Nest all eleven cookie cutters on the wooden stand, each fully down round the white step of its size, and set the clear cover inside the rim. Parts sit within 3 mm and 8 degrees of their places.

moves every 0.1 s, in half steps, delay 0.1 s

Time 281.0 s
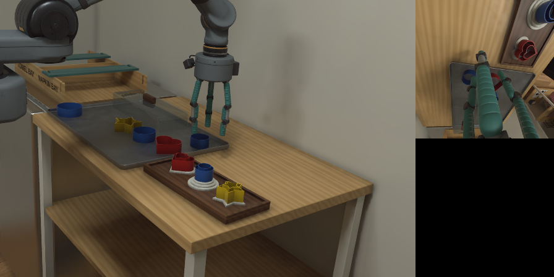C520 R509617589500600500503500400071e469509561

R482516592500488500500
R485528572500490500500
R491532549502494499500
R498526524
R500518507
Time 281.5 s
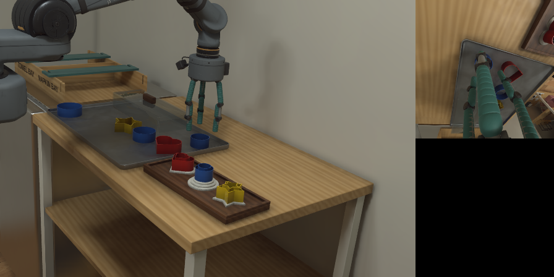C520 R505624606500600499511499401071e467521573

R501510502
R500506500
hold
hold
hold
R500516500500498500500
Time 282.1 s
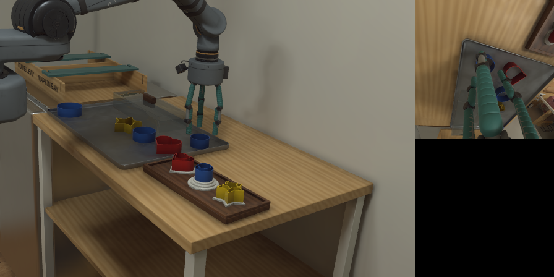C520 R506625606500600500511500401071e467521573

R497532500
R497536500
R500530500
R500520500
R500512500
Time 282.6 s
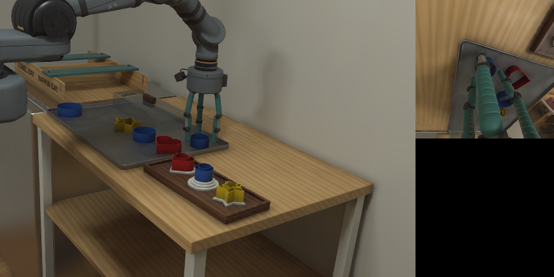C520 R505633606500600500512500401071e468526574

hold
hold
R500500500
hold
R500500500500500500479
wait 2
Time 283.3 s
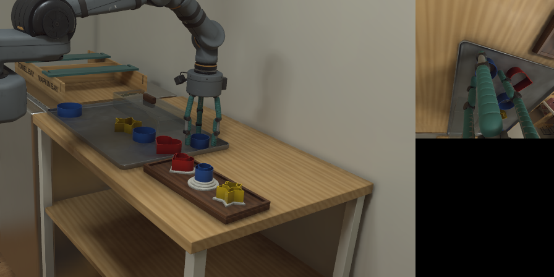C520 R505634606500600500512500401070e468527574

hold
hold
R500500500500500500492
hold
hold
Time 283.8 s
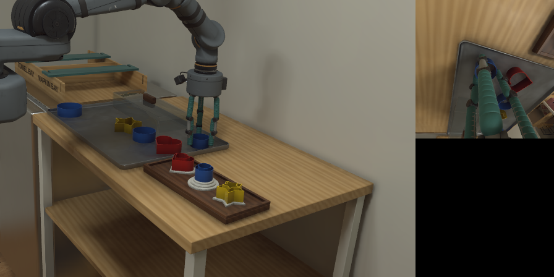C520 R505634606500600500512500401054e468527574

R500498500500500500504
R500480497
R501462492
R502452464
R503454432
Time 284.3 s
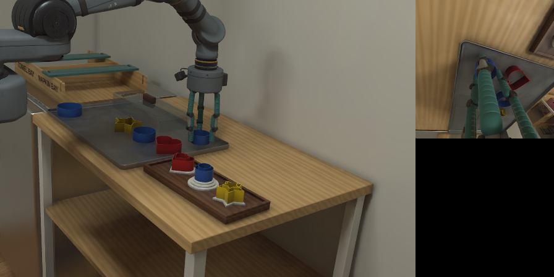C520 R505628605501600500512500401054e468520571

R503464409
R505476400
R505482398
R505484398
R505484398
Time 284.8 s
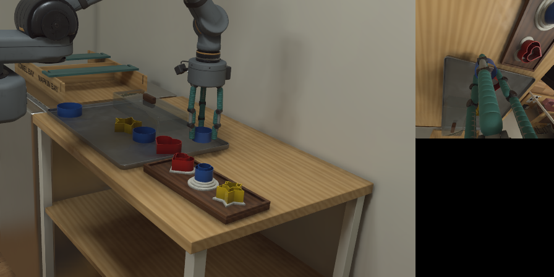C520 R506620579501600500512500401054e470504554

R504484396
R505484398
R505484398
R505486398
R505488400
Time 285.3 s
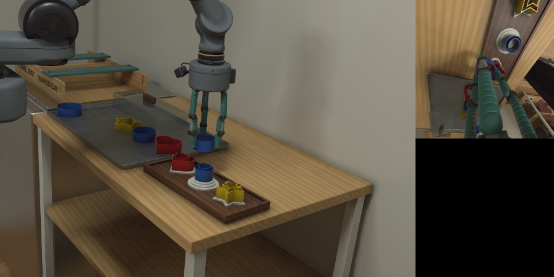C520 R507616551501600500512500401054e471496535

R505498415
R503508436
R502514462
R500516483
R501512494500500500500
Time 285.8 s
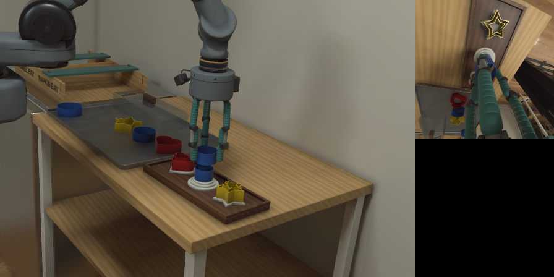C520 R508617533500600500512500401054e474495526

R500508497
R500504500
hold
hold
hold
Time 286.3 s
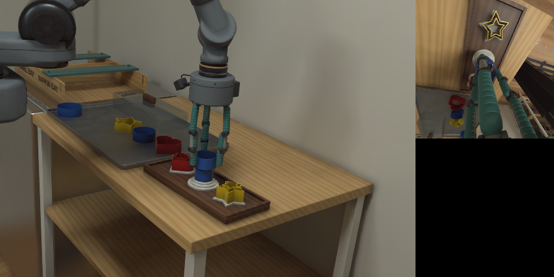C520 R508618533500600500512500401054e475496525

R500516500
R500532500501500502500
R501538502
R501534502
R499524498
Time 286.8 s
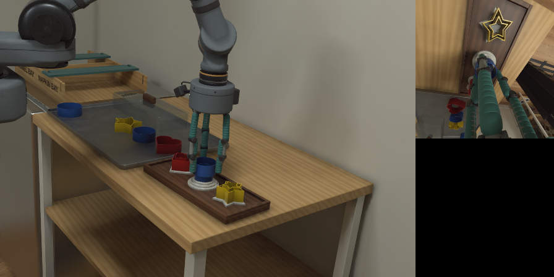C520 R508625533499600500512500401054e479501526

R499516498
R500510500
R500508500
hold
hold
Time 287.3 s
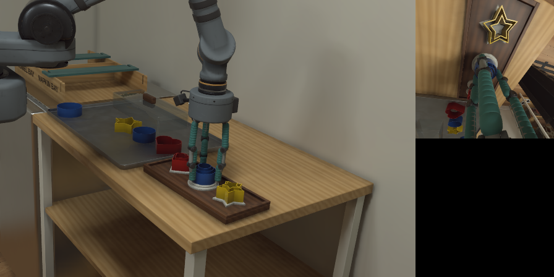C520 R508628533500600500512500401054e480503527

R498504501501500502520
hold
hold
hold
hold
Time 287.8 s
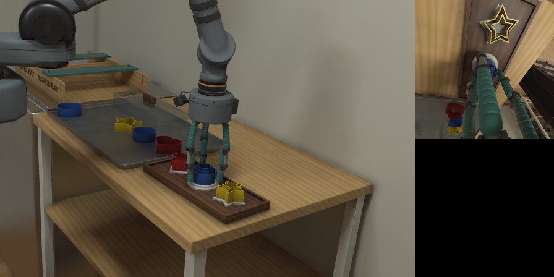C520 R508629533499600501512501401073e480503526

hold
R502488499
R500466500
R494446512500504500500
R485438533500510500500
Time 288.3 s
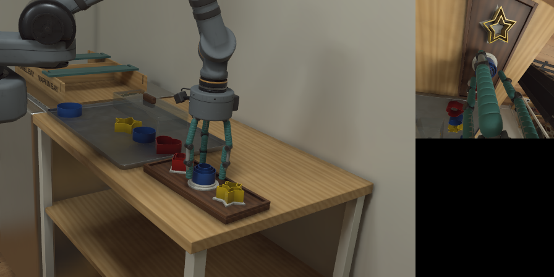C520 R508624533499600501511501401074e476498526

R472452560498520501500
R460478585498530501500
R454500597498536501500
R452508601498538501500
R452510601500538500500
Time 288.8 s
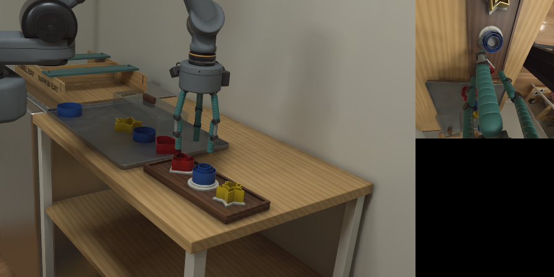C520 R499616553499600500486500401074e467494542

R454512600499538498500
R454512600499538498500
R454512600502538499500
R456516593502534499500
R464522580500530500500
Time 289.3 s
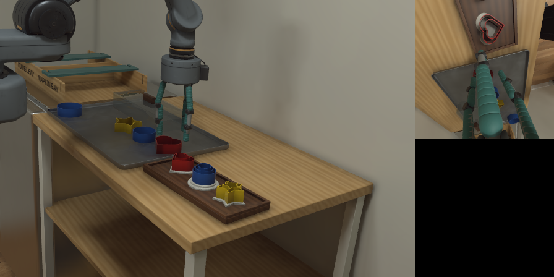C520 R486619581500600500452500412074e458498563

R472526557500522500500
R486522532503510500500
R495516513503504500500
R500510503
R500506500
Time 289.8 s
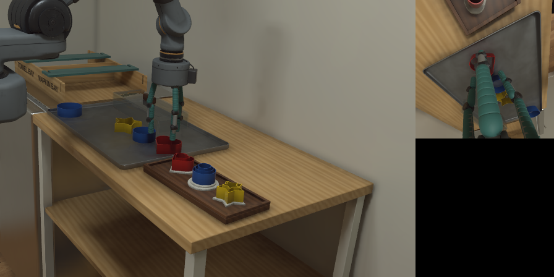C520 R481625592500600500440500420074e457502570

hold
hold
R500500500
hold
R500508500
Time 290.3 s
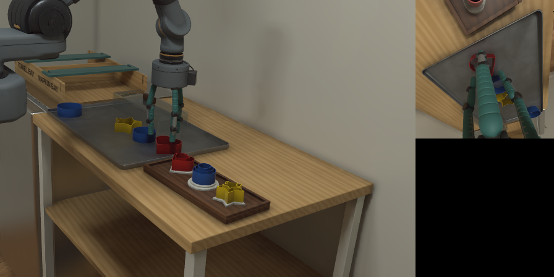C520 R481625592500600500441500420074e457502570

R500524500
R502532499
R500530500
R500522500
R500516500
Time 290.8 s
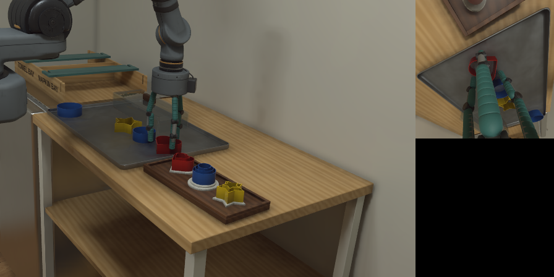C520 R481632592500600500441500420074e459507573

R500508500
R500504500
hold
hold
hold
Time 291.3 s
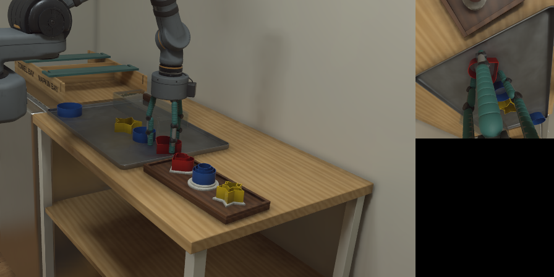C520 R481634592500600500441500420074e460508573

R500500500500500500479
hold
hold
hold
hold
R500500500500500500491
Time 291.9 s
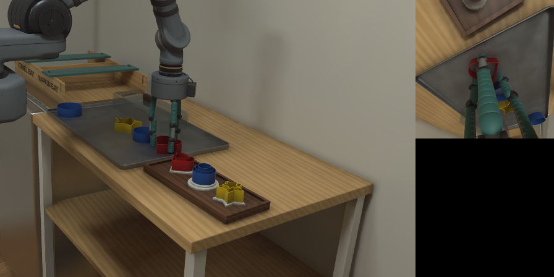C520 R481634592500600500441500420058e460508573

hold
hold
R500488497
R501468494500500500504
R508452477500504500500
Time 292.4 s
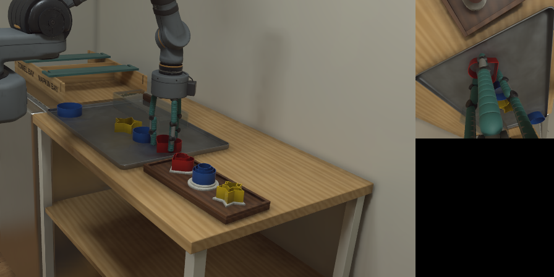C520 R482630592500600500441500420057e459506572

R519448447500510500500
R526452420498516501500
R531460406498518501500e520462422
R532468403498520501500e523470422
R533474402501520502500
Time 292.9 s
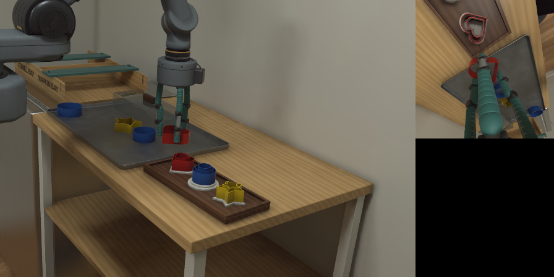C520 R488618571500600500430500429057e461494554

R531486409500518500500
R526504423498514501500
R519518447498510501500
R509522474
R503518493
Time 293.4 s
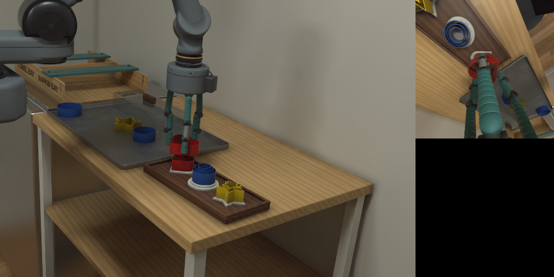C520 R494619553500600501422500437057e467494542

R499512498
R500506500
hold
hold
hold
R500516500
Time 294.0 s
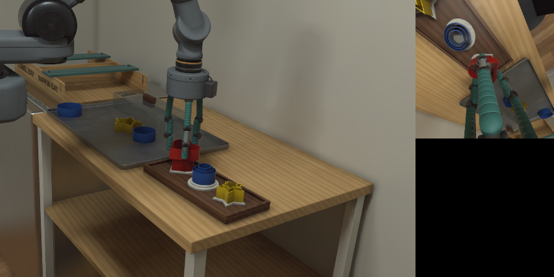C520 R494621553500600500422500437057e468495542

R500532500502500499500
R501536502
R501532502
R500524500
R500516500
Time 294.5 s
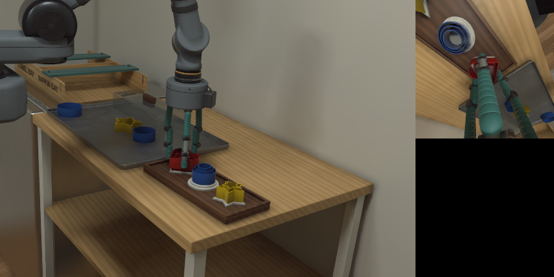C520 R494629553500600501422501437057e473501544

R500510500
R500506500
R500504500
hold
hold
R500504500502500499523
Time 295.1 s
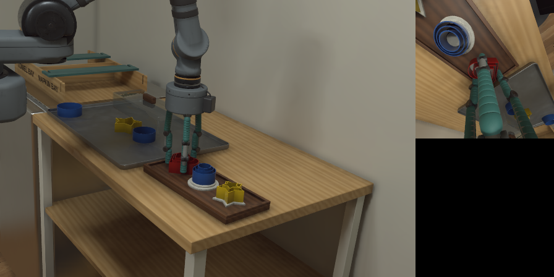C520 R494631553500600501422501437057e473502544

hold
hold
hold
R500500500
hold
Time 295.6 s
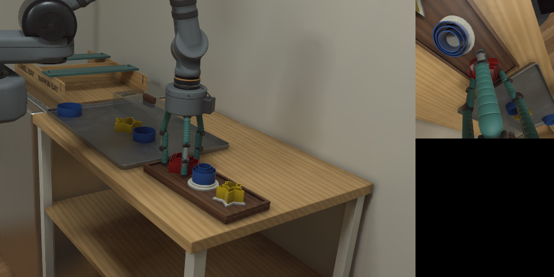C520 R494631553501600501422501437080e473502544

R500490500
R500470500
R496450508497498500500
R485436521498494501500
R473444544500486500500
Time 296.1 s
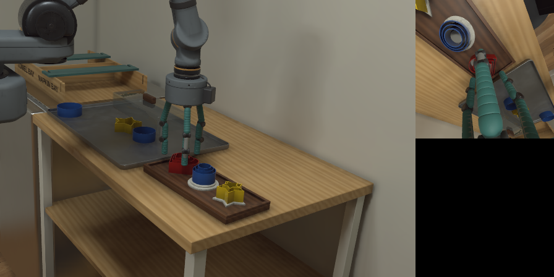C520 R492621555501600501423501436080e467495544

R457468568500478500500
R446490583498472501500
R444500590498470501500
R448504589500470500500
R447504587500470500500
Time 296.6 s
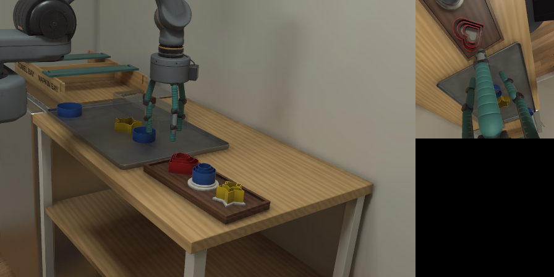C520 R480617577501600500442501419080e455492558

R446504586500472500500
R444504587501472502500
R445504589501470502500
R445504589500470500500
R447504587500470500500
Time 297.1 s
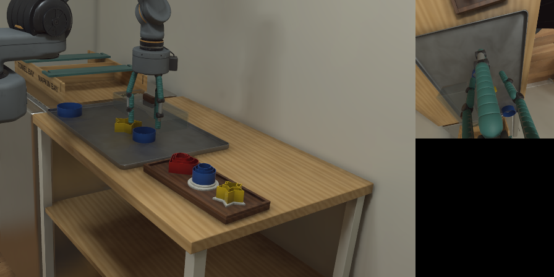C520 R465618601500600500466500406080e444496575

R447504587501470502500
R447504587501470502500
R446506586500470500500
R450512578502474499500
R461520562503480500500
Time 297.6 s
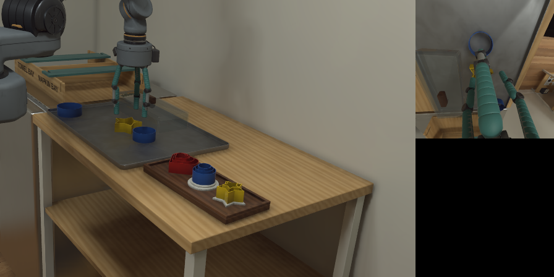C520 R451620624500600499493499400080e433503589

R478522541503488500500
R488518521
R496514508503498500500
R498510504
R501504502500500500500
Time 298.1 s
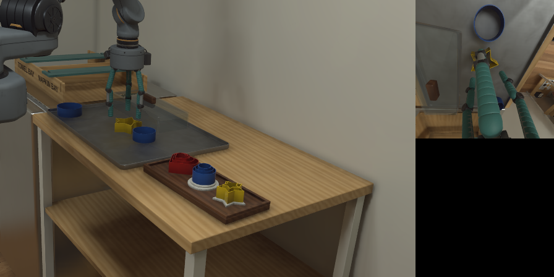C520 R447625630500600500500500400080e431508594

hold
hold
hold
R501518502
R504532502
R503534500
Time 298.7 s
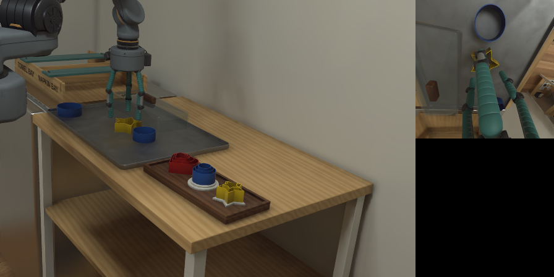C520 R448628630500600500500500400080e432510595

R500528500
R500520500
R500512500
hold
R500502500
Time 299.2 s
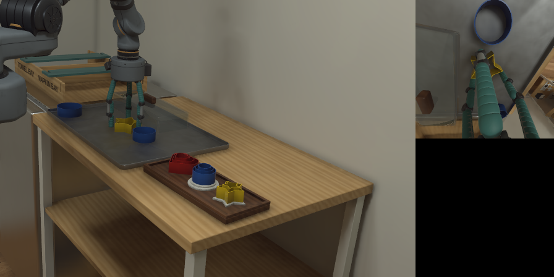C520 R448633631500600500499500400080e433514597

hold
hold
R500500500500500500475
hold
hold
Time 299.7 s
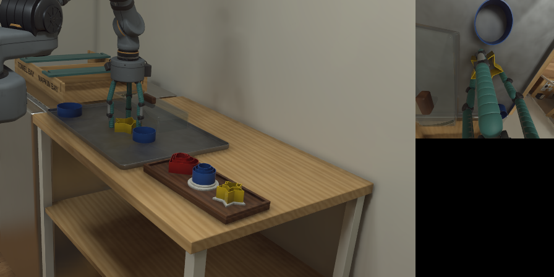C520 R448634631500600500500500400072e433514597

hold
hold
R500500500500500500491
hold
hold
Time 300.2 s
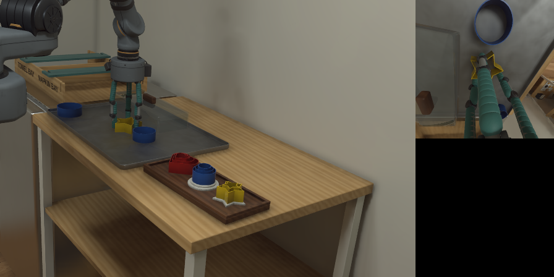C520 R448634631500600500499500400059e433514597

R500496500
R502478499500500500504
R504458492500498500500
R520448466500494500500
R540450439500490500500
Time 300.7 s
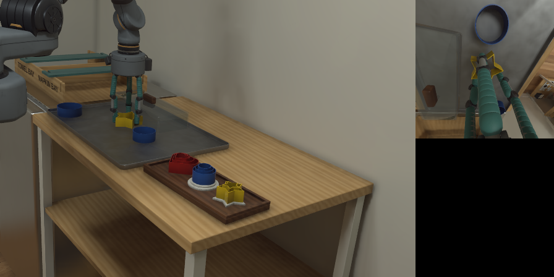C520 R450626628501600500502500400059e433507592

R553466420498488501500
R559482411498488501500
R561492410498488501500
R559492408498488501500
R559492408498488501500
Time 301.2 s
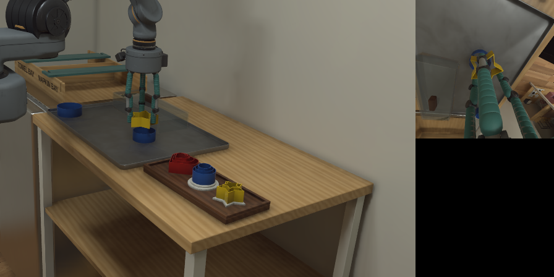C520 R465620604500600501513501401059e445498576

R559492408498488501500
R561494410498488501500
R561494410499488498500
R559492408499488498500
R559492408500486500500
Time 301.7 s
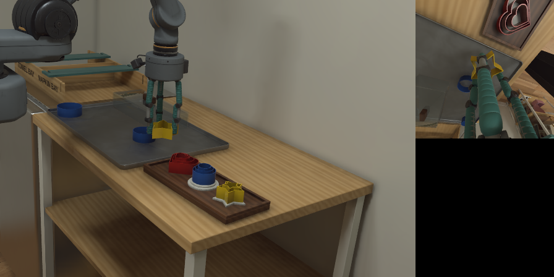C520 R481618579500600501525500403059e457494558

R559492408498486501500
R559494408498488501500
R561492410500488500500
R561492410500488500500
R561492410499488498500
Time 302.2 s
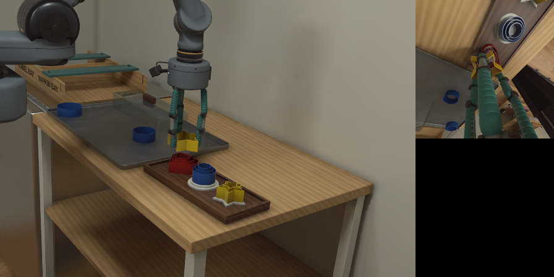C520 R497616553499600501537501407059e467493539

R561494410499488498500
R561494410500488500500
R559494408500486500500
R559496408499486498500
R559500411499488498500
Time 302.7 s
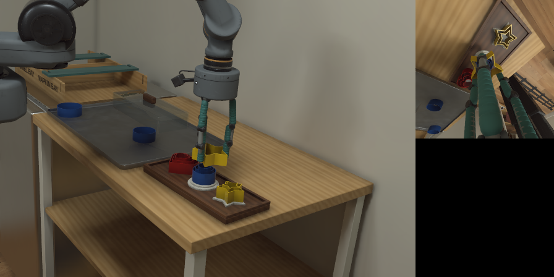C520 R513614528500600500549500413059e475496520

R551514424500490500500
R540526442500492500500
R523528466499496498500
R511524487
R503516498
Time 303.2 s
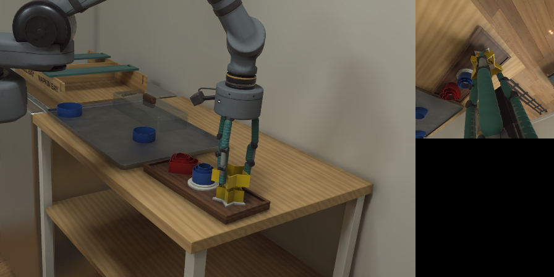C520 R522620514499600500554500416059e482503511

R500508500
hold
R500500500
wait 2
R500516503500502500500
R500532503500504500500
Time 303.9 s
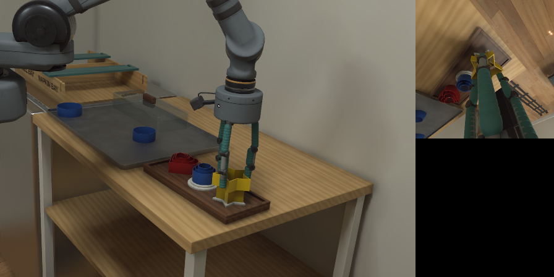C520 R522621514500600500554500416059e483504511

R501536502
R500532500
R500524500
R500516500
R500512500
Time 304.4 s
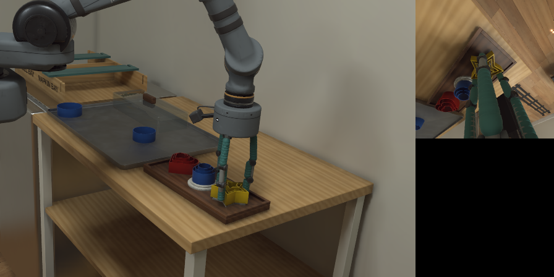C520 R522630514500600500552500415059e486509512

R500508500
hold
hold
R498506501501500502523
hold
